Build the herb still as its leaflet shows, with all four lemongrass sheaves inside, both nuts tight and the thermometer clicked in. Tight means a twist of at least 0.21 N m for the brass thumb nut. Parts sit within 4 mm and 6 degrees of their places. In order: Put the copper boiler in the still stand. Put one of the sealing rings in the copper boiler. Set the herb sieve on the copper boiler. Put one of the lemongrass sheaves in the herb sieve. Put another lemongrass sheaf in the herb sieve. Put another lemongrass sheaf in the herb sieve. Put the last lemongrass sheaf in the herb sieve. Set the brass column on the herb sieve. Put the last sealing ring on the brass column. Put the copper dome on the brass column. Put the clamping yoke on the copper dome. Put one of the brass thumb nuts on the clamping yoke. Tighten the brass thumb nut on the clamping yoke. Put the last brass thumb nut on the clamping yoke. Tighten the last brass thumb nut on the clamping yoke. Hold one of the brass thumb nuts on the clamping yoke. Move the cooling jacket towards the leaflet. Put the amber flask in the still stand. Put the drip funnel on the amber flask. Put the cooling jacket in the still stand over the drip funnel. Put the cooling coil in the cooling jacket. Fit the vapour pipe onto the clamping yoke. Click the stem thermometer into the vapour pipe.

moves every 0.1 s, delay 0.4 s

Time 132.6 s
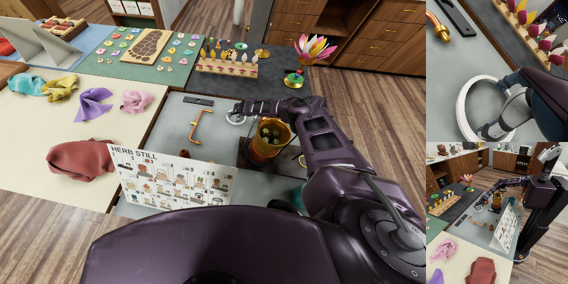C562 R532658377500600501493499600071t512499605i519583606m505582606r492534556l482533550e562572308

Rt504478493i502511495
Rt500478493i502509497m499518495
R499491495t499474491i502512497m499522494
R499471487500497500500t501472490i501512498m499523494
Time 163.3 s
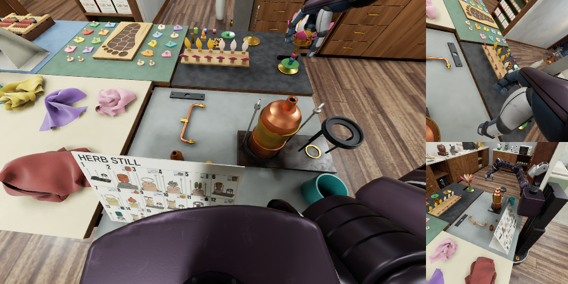C562 R553548342501600501455499589059t512504605i520575605m506575605r491534555l481534549e604525273

B496520580
B496520578
B496519573
B497518567
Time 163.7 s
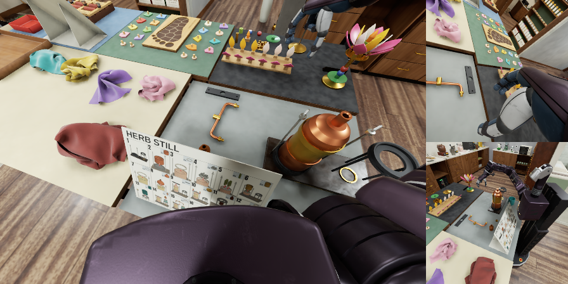C562 R553548342501600501455499589059t512504605i520575605m506575605r491534555l481534549e605525272

B497516559
B498513550
B498510541
B499507529
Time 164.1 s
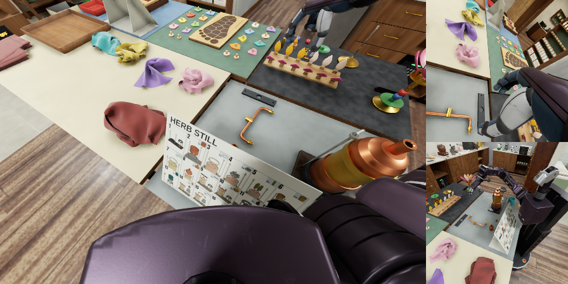C562 R553548342501600501455499589059t512504605i520575605m506575605r491534555l481534549e605525272

B500505518
hold
hold
hold
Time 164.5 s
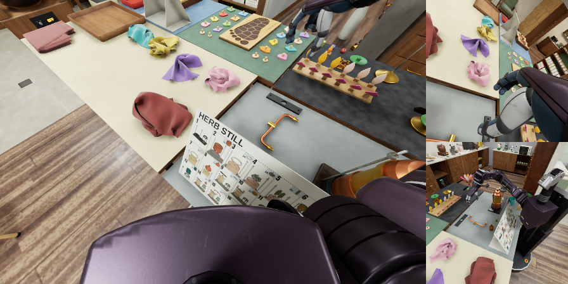C562 R553548342501600501455499589059t512504605i520575605m506575605r491534555l481534549e605525272

hold
hold
R509518508500508500500
R521537517500516500500
